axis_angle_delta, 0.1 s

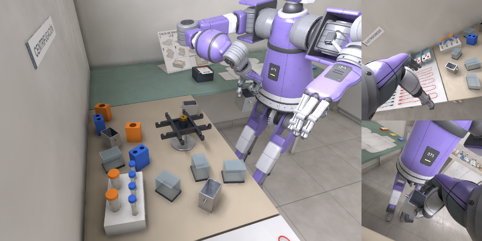R 197 1 207, -3 -14 -99, -97 26 0, 43, tips 15 18 124, 24 75 125, 6 75 125, -11 43 56. L 405 370 357, 0 0 -100, -100 0 0, 96, tips 15 12 123, 21 -106 124, 4 -106 125, -13 -107 122. Base. Camera 895 578 657, -44 -70 -56, -84 54 0

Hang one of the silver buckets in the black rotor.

right position: 0.1 0.0 0.1; rotation: 0.02 0.97 0.24 0.1; gripper: 2.8; thumb: 0.2 2.1 -0.5; index: -0.1 -1.2 -0.2; middle: 0.0 -1.2 -0.3; ring: 0.0 0.0 0.0
left position: 0.1 0.0 0.0; rotation: -0.08 0.98 -0.16 0.1
base: 2.0 -0.6 0.2
